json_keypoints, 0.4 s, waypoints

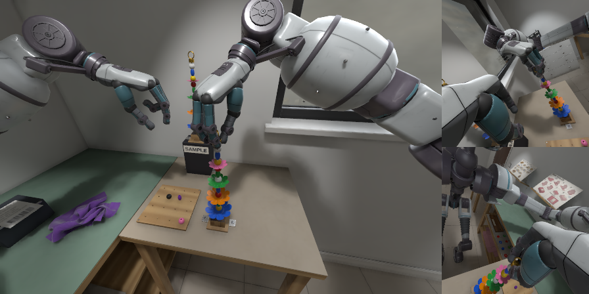R 570 76 1114, -4 3 -100, -69 72 4, 5, tips 21 44 152, 34 69 155, 9 69 154. L 636 268 1122, 10 -27 -96, -33 90 -29, 13, tips 21 -34 153, 23 -82 155, 8 -54 93. Base. Head 10 30. Camera 264 16 1270, 85 15 -50, 17 -99 0
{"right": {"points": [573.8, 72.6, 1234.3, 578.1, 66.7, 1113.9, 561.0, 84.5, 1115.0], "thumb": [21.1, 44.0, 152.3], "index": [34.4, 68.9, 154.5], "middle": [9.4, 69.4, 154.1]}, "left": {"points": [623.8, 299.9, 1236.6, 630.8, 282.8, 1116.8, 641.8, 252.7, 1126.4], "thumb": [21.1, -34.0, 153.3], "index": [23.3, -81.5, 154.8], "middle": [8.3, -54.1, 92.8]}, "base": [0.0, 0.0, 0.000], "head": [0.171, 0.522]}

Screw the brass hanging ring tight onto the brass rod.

{"right": {"points": [565.7, 67.6, 1234.9, 565.4, 64.2, 1114.5, 566.6, 84.1, 1115.6], "thumb": [23.4, 62.8, 145.7], "index": [31.7, 58.1, 150.5], "middle": [8.0, 59.8, 149.6]}, "left": {"points": [623.5, 299.0, 1237.0, 630.0, 283.1, 1117.0, 641.3, 252.3, 1126.6], "thumb": [21.2, -33.5, 153.3], "index": [23.2, -81.3, 154.8], "middle": [8.3, -54.2, 93.0]}, "base": [0.0, -0.2, 0.000]}
